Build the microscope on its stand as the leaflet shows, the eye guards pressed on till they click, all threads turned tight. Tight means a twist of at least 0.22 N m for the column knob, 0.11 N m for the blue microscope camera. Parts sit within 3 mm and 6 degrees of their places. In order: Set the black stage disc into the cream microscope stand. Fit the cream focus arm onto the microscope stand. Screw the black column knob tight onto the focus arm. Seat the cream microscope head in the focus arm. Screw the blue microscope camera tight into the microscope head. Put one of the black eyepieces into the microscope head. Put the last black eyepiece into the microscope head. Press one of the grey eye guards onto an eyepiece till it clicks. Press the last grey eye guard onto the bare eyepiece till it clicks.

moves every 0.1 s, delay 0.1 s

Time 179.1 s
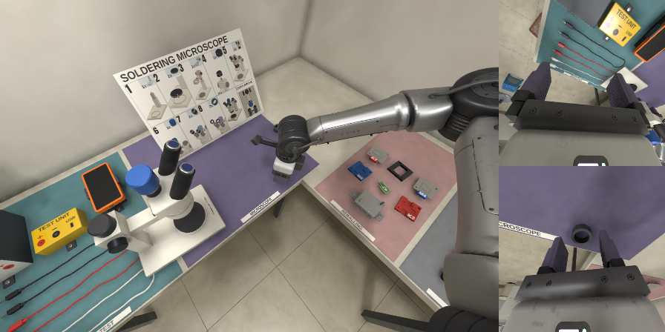C559 R525635327500600500537501593053e601558316 L363583255500600500552500585094e364560176

hold
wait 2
R500502500
R500505499
R500509499
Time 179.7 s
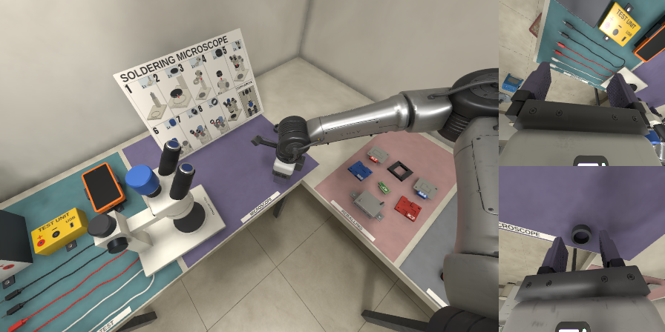C559 R526636327500600500537500593053e601559316 L363583255500600500552500585094e364560176

R500512499
R500513500501500500500
R500512500501500500460
R500507500500500500460
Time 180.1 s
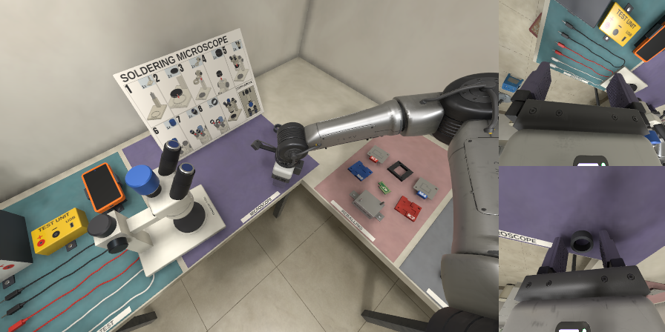C559 R526641327500600500537500593053e600561317 L363583255500600500552500585094e364560176

R500504500500500500460
R500502500500500500460
R500500499500500500460
hold
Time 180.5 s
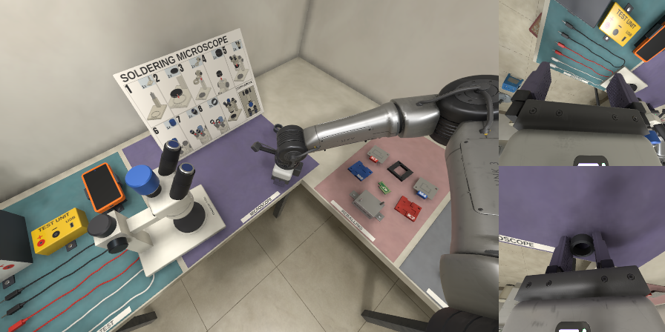C559 R526643326500600500537500593034e599562317 L363583255500600500552500585094e364560176

R500500500
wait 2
R500496500e498495500
R500492500
R496483499499500501500
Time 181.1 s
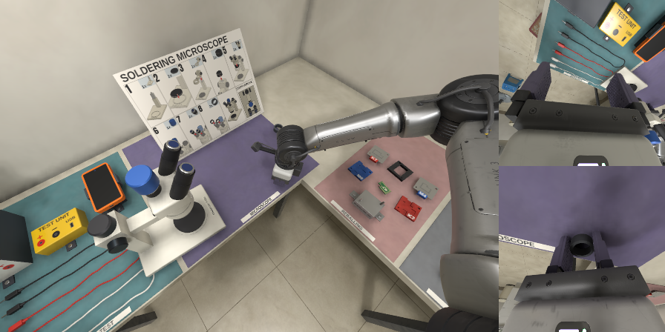C559 R526642326500600500537500593034e599561317 L363583255500600500552500585094e364560176

R492475498499500502500
R485467496498499503500
R478462494497498505500
R473459492496497506500e491483501
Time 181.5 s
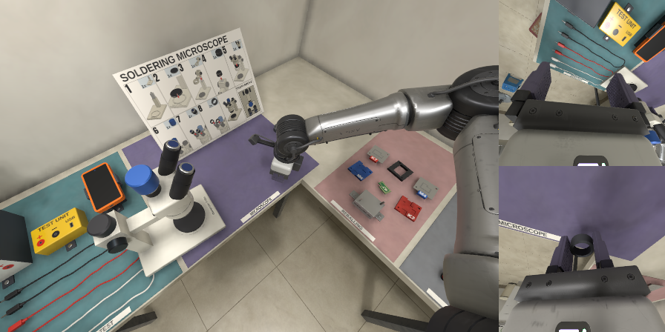C559 R522632325497600499537502593034e599557317 L363583255500600500552500585094e364560176

R472459492496497507500e489482501
R471458492496497507500
R471458492496497507500
R471458492496498507500
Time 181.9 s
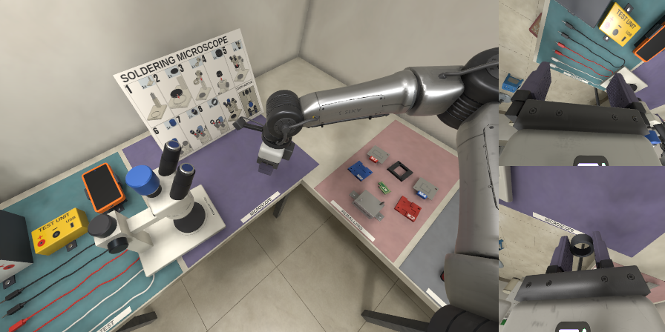C559 R510614322487599493532511594034e595550317 L363583255500600500552500585094e364560176

R471458491496498507500
R471458491496497508500
R471459492496497508500e484485500
R471459492496497507500
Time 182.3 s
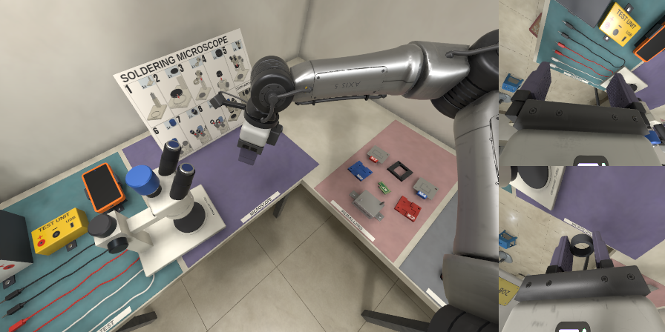C559 R497595318477596486526520594034e589545318 L363583255500600500552500585094e364560176

R470458492497497507500
R470459491496498507500
R469462491496498507500
R466471490496497507500
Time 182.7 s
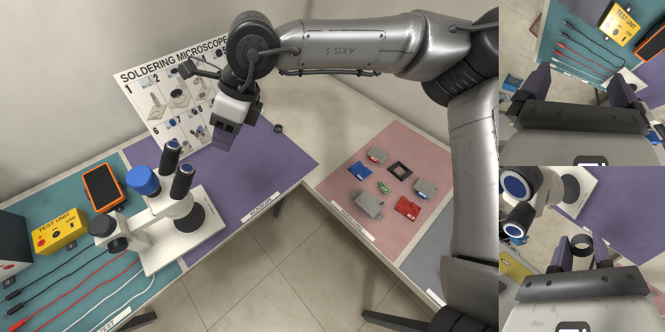C559 R484577315468592480520528594034e580538318 L363583255500600500552500585094e364560176

R464481489496497507500
R468492490497498506500e476498501
R474500492498499504500
R483504494
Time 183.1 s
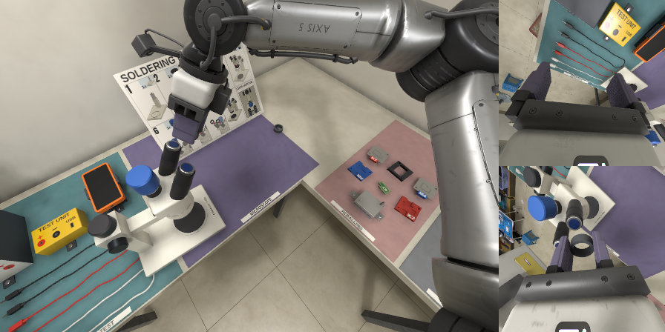C559 R469568310460588473513534593034e569536318 L363583255500600500552500585094e364560176

R492505497500500501500
R498503499
hold
hold
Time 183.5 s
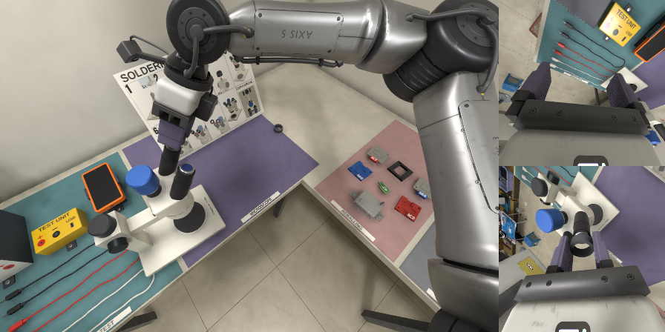C559 R465569308458587473512535593034e565537319 L363583255500600500552500585094e364560176

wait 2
R499501500
R498503499500500501500
R497505498
R497506498
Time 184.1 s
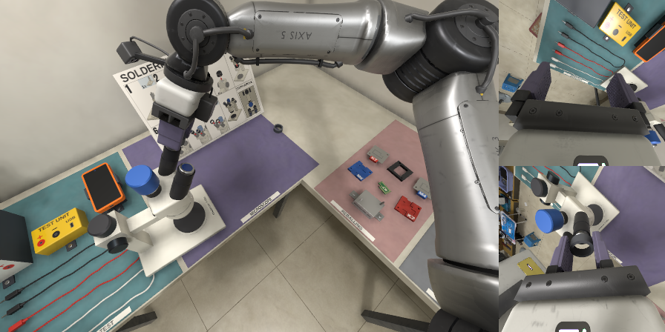C559 R464570308458586473512535593034e565537319 L363583255500600500552500585094e364560176

R497506498
R497505498
R498504499
hold
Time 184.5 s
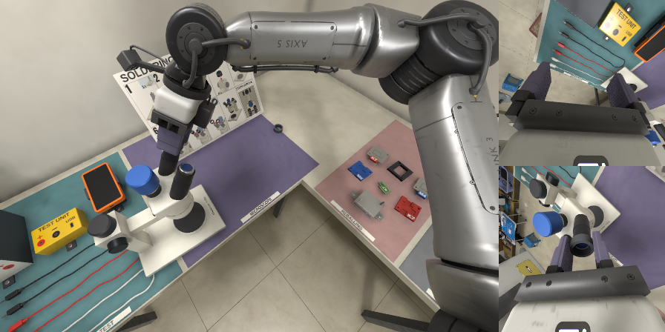C559 R463572307458586473512535593034e564538319 L363583255500600500552500585094e364560176

R499502500
R499502499
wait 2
R499503499
R498505498
R496508497
R495511496
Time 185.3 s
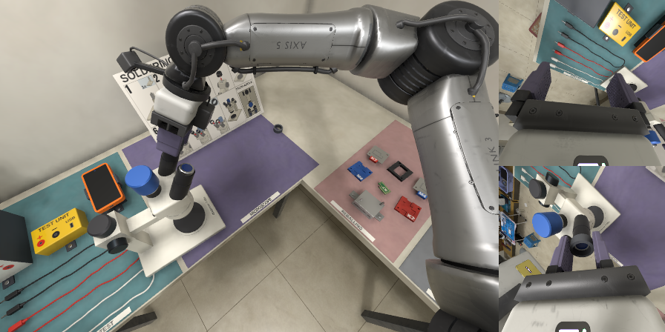C559 R463572307457586473512535593034e564539319 L363583255500600500552500585094e364560176

R494513496
R494514495
hold
hold
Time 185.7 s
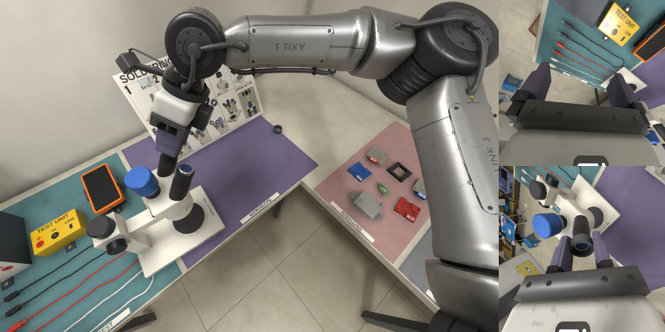C559 R462573307457586473512535593034e563539319 L363583255500600500552500585094e364560176

hold
R496511496
R497507497
R498504499500500500500
R499501500500500501517
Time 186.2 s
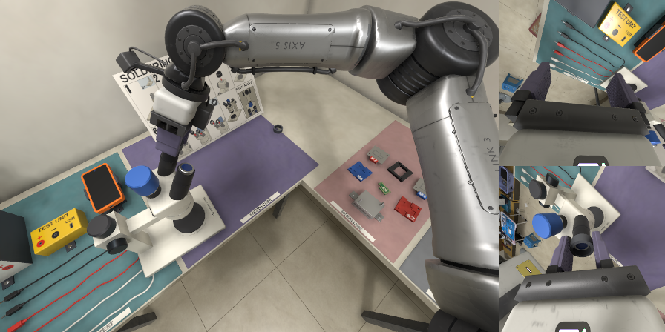C559 R462572308457586473512535593034e564539319 L363583255500600500552500585094e364560176

hold
hold
R499501500
hold
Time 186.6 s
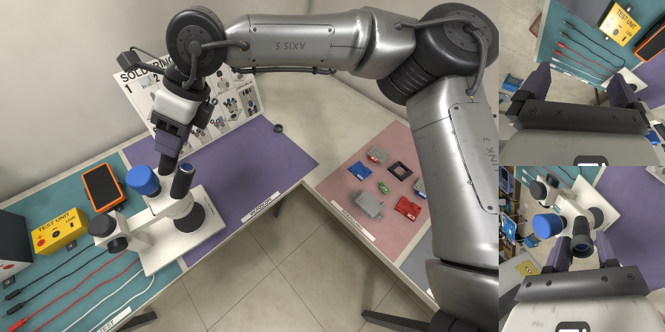C559 R462573308457586473511535593051e564539319 L363583255500600500552500585094e364560176

hold
hold
R501498501
R502496501
R505493502500500499500
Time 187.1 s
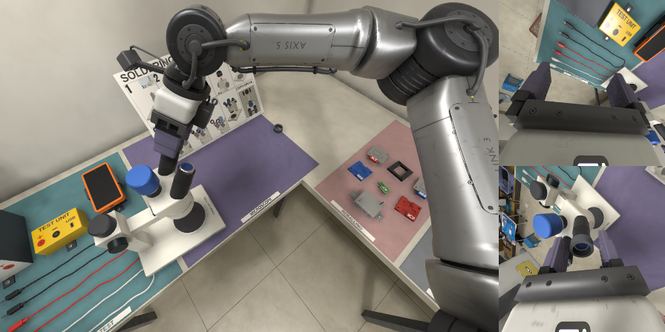C559 R463572308457586473511535593051e564539319 L363583255500600500552500585094e364560176

R506492502
R505493502500500499500
R503495501
hold
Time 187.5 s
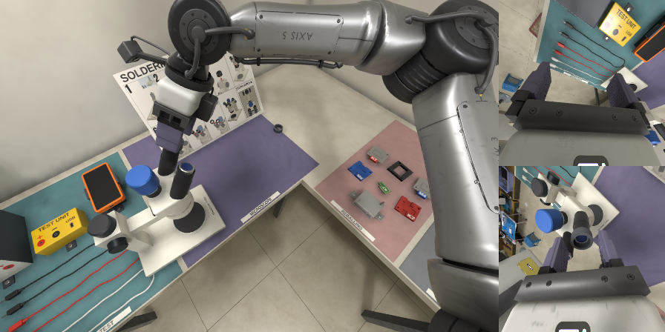C559 R465569309458586473512535593051e566537319 L363583255500600500552500585094e364560176

hold
R500500500500500500470
hold
hold
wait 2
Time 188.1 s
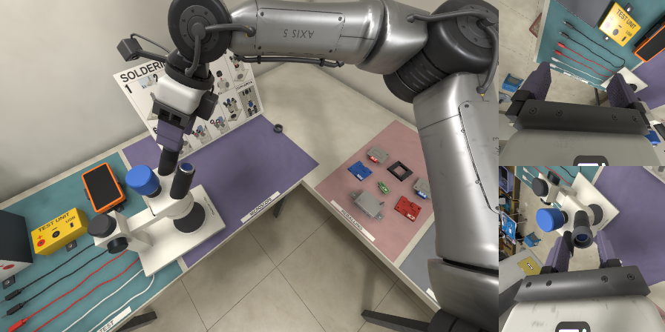C559 R465568309458586473512535593042e566537319 L363583255500600500552500585094e364560176

hold
hold
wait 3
R500502500
R499503499
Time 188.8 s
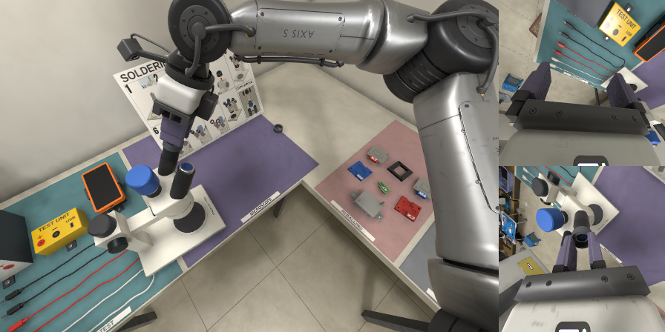C559 R465569309458586473512535593021e566537319 L363583255500600500552500585094e364560176

R497506498
R496508497
R495511497
R493514495
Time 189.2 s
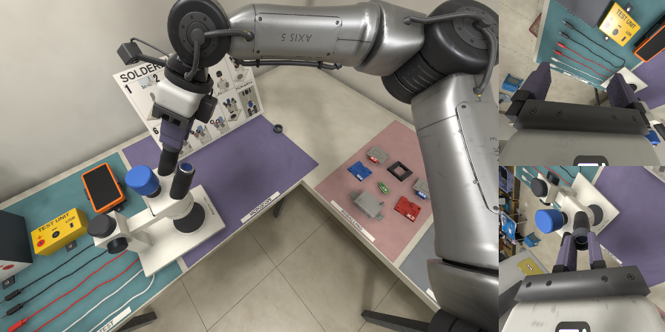C559 R464570308458586473512535593021e565538319 L363583255500600500552500585094e364560176

R493516494
R493517494
hold
R493517494500500499500
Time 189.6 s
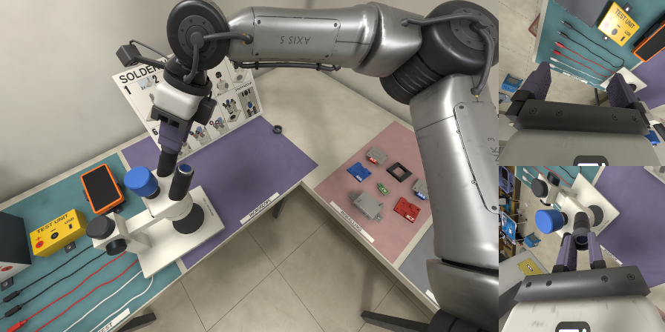C559 R464570308457586472511535593021e564539319 L363583255500600500552500585094e364560176

hold
hold
R494515495
R495512496
R498506498
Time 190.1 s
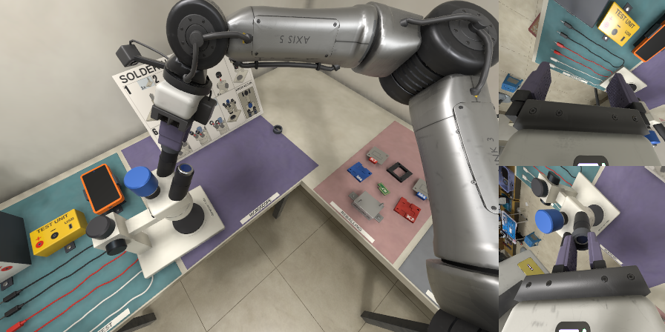C559 R464570308458586472511536593021e564539319 L363583255500600500552500585094e364560176

R500500500
R501497501
R502495502500501500530e503494498
R502496502
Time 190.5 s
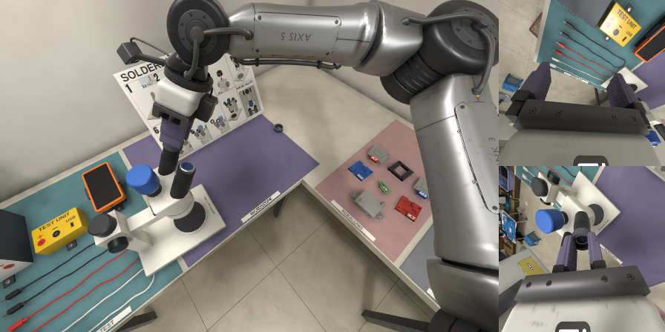C559 R464569308458586472511536593021e565538319 L363583255500600500552500585094e364560176

hold
hold
hold
hold
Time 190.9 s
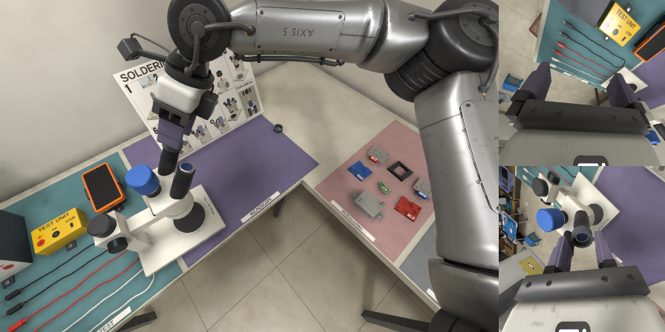C559 R465568309458586472512536593045e565537319 L363583255500600500552500585094e364560176

hold
hold
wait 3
R501500500
R503498502
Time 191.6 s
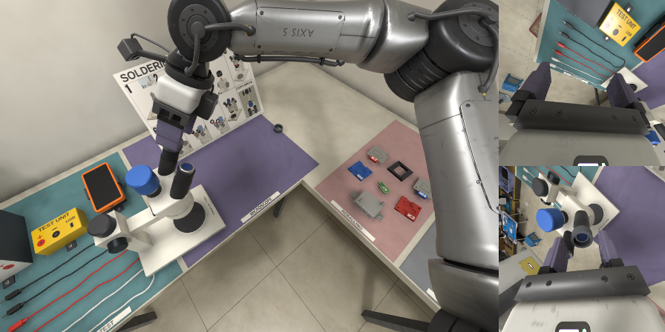C559 R465568309458586472512536593051e566537319 L363583255500600500552500585094e364560176

R506496506501500499503
R512495514501500498500
R519496522502501497500
R526500530503502496500
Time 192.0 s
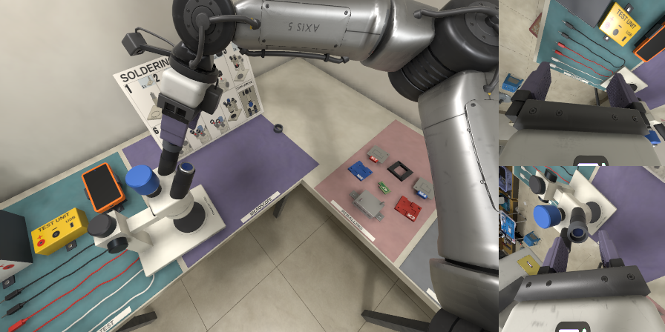C559 R469567313460587473513535593054e569537318 L363583255500600500552500585094e364560176

R530507535503502495500
R530517536503502494500
R529525534503502494500
R527531532503502494500e514509501
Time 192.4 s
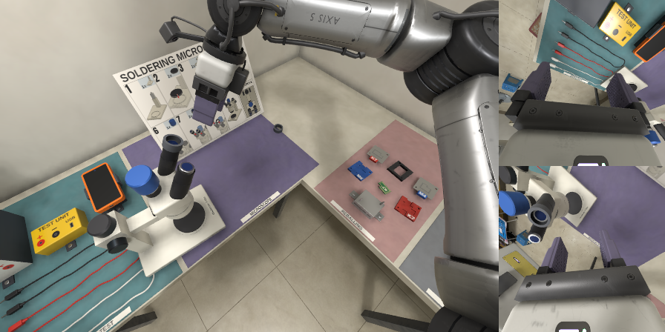C559 R480570326465591478518530594054e575539319 L363583255500600500552500585094e364560176

R527535532504502493500
R526536531504503493500
R526536531504503494500
R526535531504502494500
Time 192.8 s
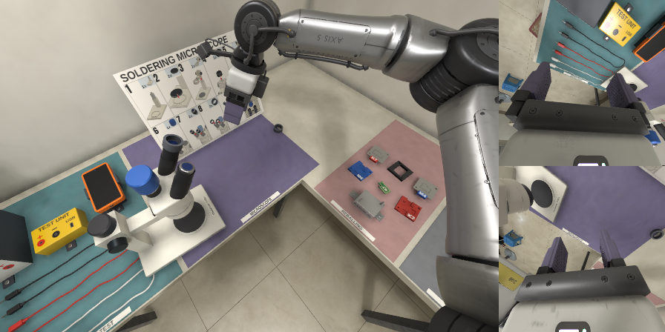C559 R494587342474595484525522594054e582546320 L363583255500600500552500585094e364560176

R527535531503502494500
R526536531503503494500
R526536531504503494500
R526535531504502494500
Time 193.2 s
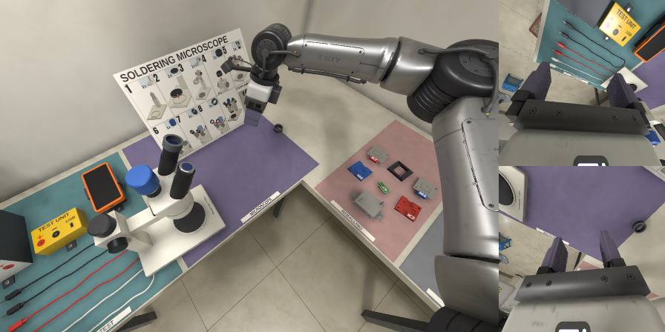C559 R504600354481598489529516594054e584551320 L363583255500600500552500585094e364560176

R527535531504502494500e500511502
R526535531504502494500
R526535531504503494500
R525535530503503494500
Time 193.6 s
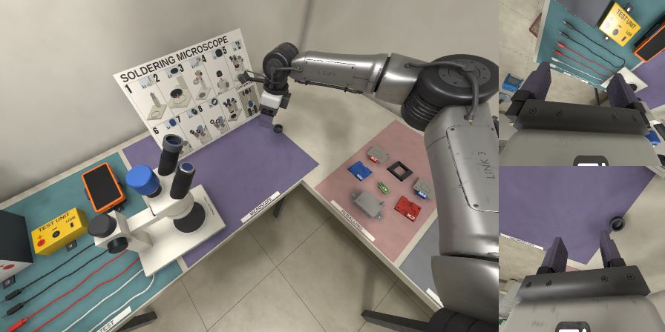C559 R516616367490599495533508594054e584557321 L363583255500600500552500585094e364560176

R523533527503502494500
R518529521503501495500
R512524515502501497500
R506516508
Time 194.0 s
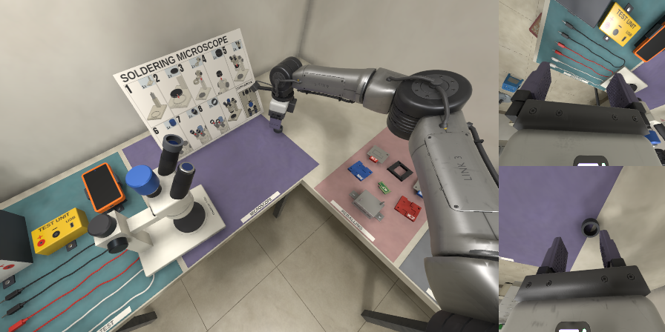C559 R526631379499600499537501593054e581564322 L363583255500600500552500585094e364560176

R502509503
R500504501
hold
hold
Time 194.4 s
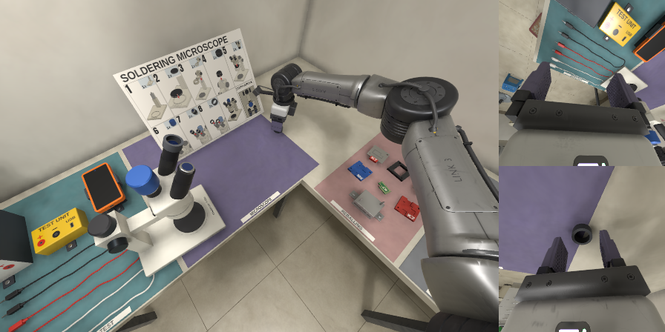C559 R527635381499600500537501593054e580567323 L363583255500600500552500585094e364560176

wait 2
R500502500
R500505500
R501510500500500499500
R501513500
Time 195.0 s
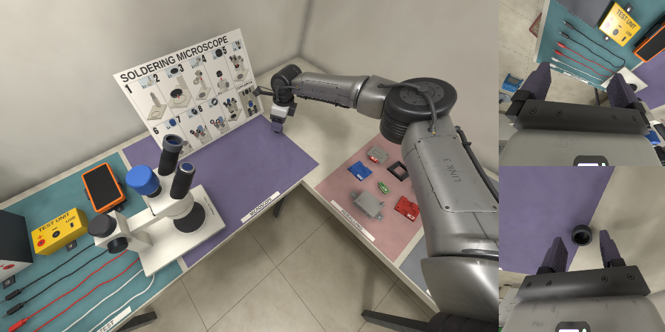C559 R527636381499600500537501593054e580568323 L363583255500600500552500585094e364560176

R500513499
R500511499500500500460
R500507500501500500460
R500504501501500500460
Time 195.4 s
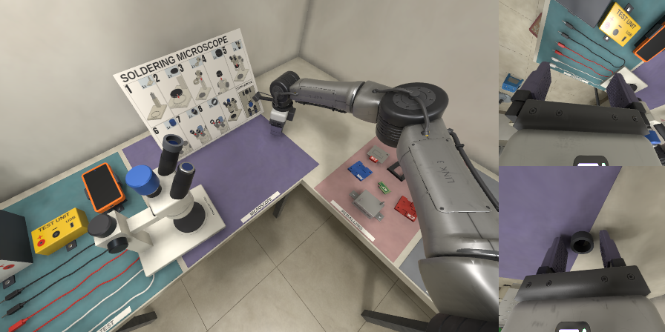C559 R527642381500600500537500593054e579570323 L363583255500600500552500585094e364560176

R500502500500500500460
R500500500500500500460
R500500500500500500465
R500500500
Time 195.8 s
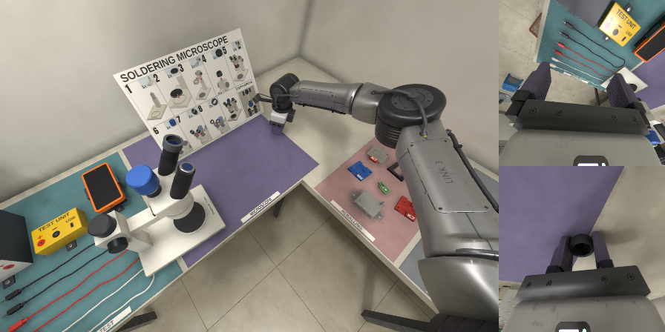C559 R527643381500600501537499593034e579571323 L363583255500600500552500585094e364560176

hold
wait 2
R500496500
R500491499
R497484495499500501500
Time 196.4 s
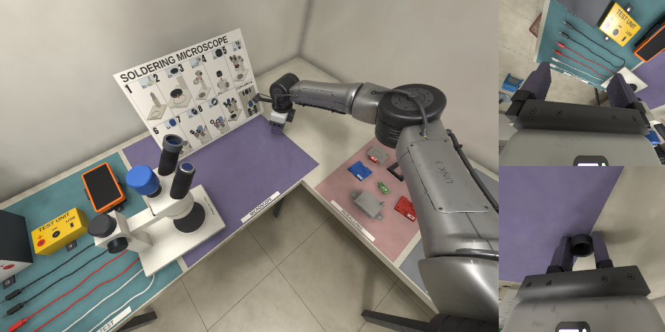C559 R527642381500600500537500593034e579571323 L363583255500600500552500585094e364560176

R493477490498500502500
R488470482498500503500
R484466474497501504500e513478496
R482465469496501504500e511478496
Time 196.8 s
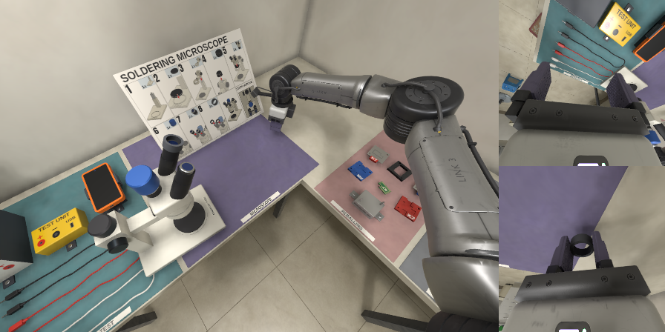C559 R524633377497600499537502593034e582565322 L363583255500600500552500585094e364560176

R480466466496501504500e510482496
R478465465496500505500e509484496
R478465465495500506500e507483496
R479465466495501506500
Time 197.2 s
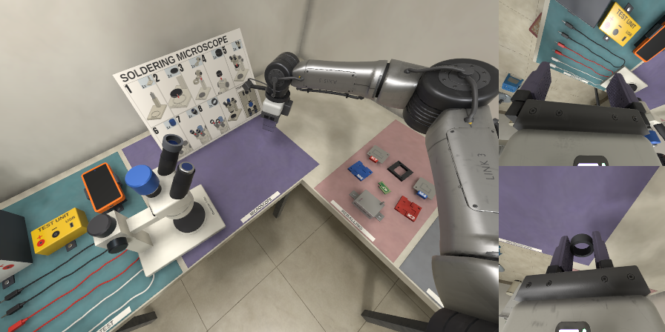C559 R516617362491599494538509592034e587557321 L363583255500600500552500585094e364560176

R479465466495501505500
R478465466496501505500
R478465465496501505500
R478464465495500505500
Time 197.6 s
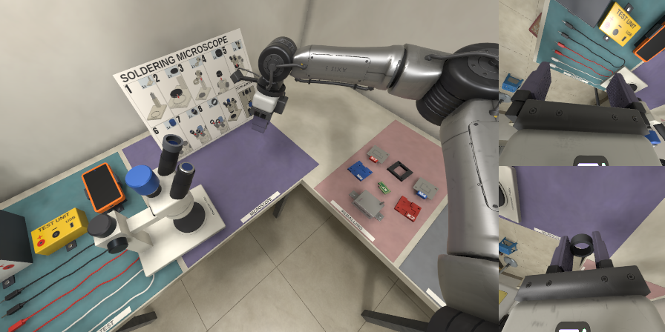C559 R506602347482598488538518591034e588550319 L363583255500600500552500585094e364560176

R478465466495500505500
R478465466496501506500
R479464466496501506500e495483496
R479465466496500505500e492481496
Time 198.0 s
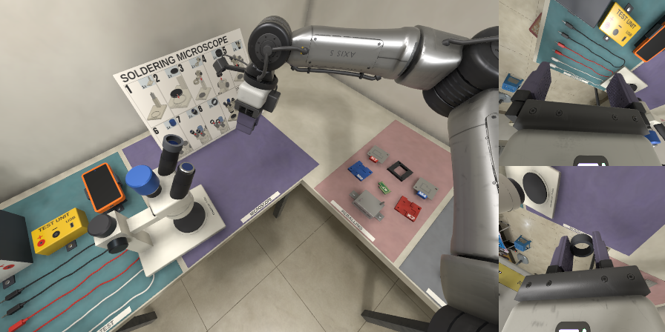C559 R496586332474595482537527589034e587544318 L363583255500600500552500585094e364560176

R478466466496500505500
R477470464496501506500
R477476462496501506500
R476484461496500505500
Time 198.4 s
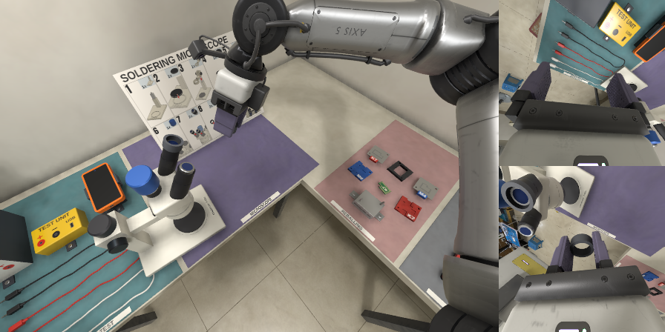C559 R487572317467592477535535587034e583537317 L363583255500600500552500585094e364560176

R475493461496500505500
R478500466497501504500
R483504474497501503500
R489505485
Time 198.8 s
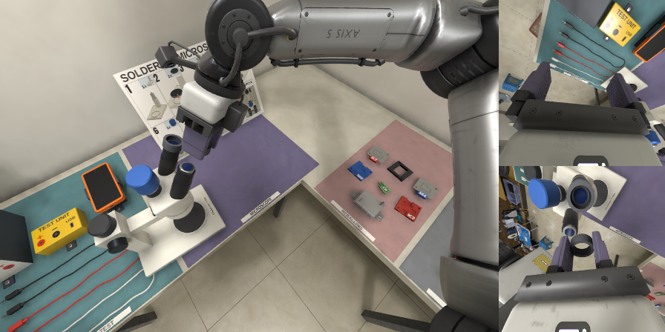C559 R476568300460588473533541585034e576534317 L363583255500600500552500585094e364560176

R494505493
hold
hold
hold
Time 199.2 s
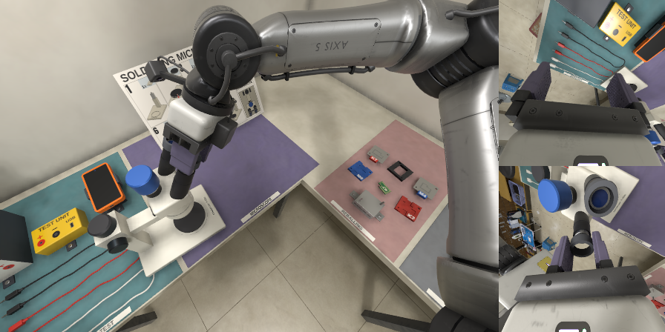C559 R473569296459587472533543584034e573534317 L363583255500600500552500585094e364560176

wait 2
R499501500
R498502500e499497499
R497505499500500501500
R497506498
